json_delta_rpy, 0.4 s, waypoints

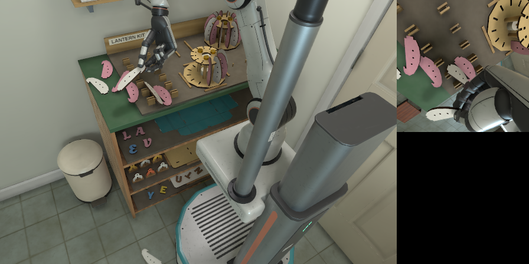R 531 230 1044, -43 77 -46, -11 -55 -83, 0, tips 22 56 176, 35 76 178, 9 77 178, -14 61 80, -31 59 73. Base. Camera -336 526 1699, 55 -37 -75, -49 -87 7

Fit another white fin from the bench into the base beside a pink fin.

{"arm": {"position": {"x": -10.1, "y": -49.7, "z": 3.1}, "rotation": {"roll": 10.7, "pitch": -22.0, "yaw": 22.1}, "thumb": {"thumb_x": 3.9, "thumb_y": 35.7, "thumb_z": -15.9}, "index": {"index_x": -5.3, "index_y": -17.9, "index_z": -7.7}, "middle": {"middle_x": -1.0, "middle_y": -16.7, "middle_z": -8.9}, "ring": {"ring_x": -0.2, "ring_y": 0.2, "ring_z": -0.4}, "little": {"little_x": 0.8, "little_y": -0.3, "little_z": 0.3}}, "base": {"forward": 0.1, "left": -0.1, "turn_left": 0.0}}
